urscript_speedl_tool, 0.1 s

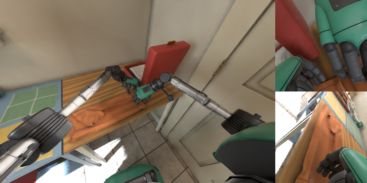R 40 459 358, -11 97 21, -94 -3 -35, 30, tips 15 24 124, 21 69 125, 4 69 125, -13 70 122, -27 72 110. L -15 460 444, 1 100 0, -87 1 -50, 30, tips 15 -24 124, 21 -70 125, 4 -69 125, -13 -70 122, -27 -72 110. Base. Head -17 38. Camera 1280, 3 71 70, 100 -4 0

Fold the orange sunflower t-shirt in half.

speedl(in_tool([0.001, 0.002, 0.037, 0.05, -0.08, 0.08]), a=5) # right
rq_move(172) # right
set_thumb([0.000, 0.000, 0.000]) # right
set_index([0.000, 0.000, 0.000]) # right
set_middle([0.000, 0.000, 0.000]) # right
set_ring([0.000, 0.000, 0.000]) # right
set_little([0.000, 0.000, 0.000]) # right
speedl(in_tool([-0.007, -0.001, 0.036, 0.00, 0.00, 0.00]), a=5) # left
rq_move(171) # left
set_thumb([0.000, 0.000, 0.000]) # left
set_index([0.000, 0.000, 0.000]) # left
set_middle([0.000, 0.000, 0.000]) # left
set_ring([0.000, 0.000, 0.000]) # left
set_little([0.000, 0.000, 0.000]) # left
set_base([0.000, 0.000, 0.00])
set_head([0.00, 0.00])
